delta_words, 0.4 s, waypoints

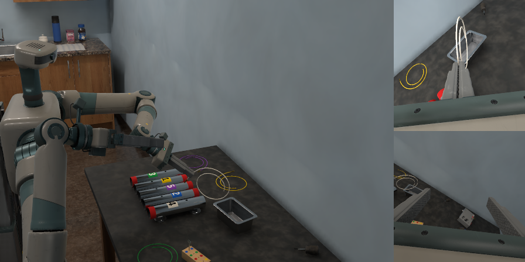R -126 511 1073, 84 29 46, 54 -36 -76, 128. L -9 867 1543, 79 62 1, -17 22 -96, 1. Base. Camera 1085, 1 40 92, 100 -2 0

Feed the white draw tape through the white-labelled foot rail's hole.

R right 0 tipaway 0 L right 15 down 61 away 13 tipnear 3 cw 8 tipleft 1 close 1 B500500500
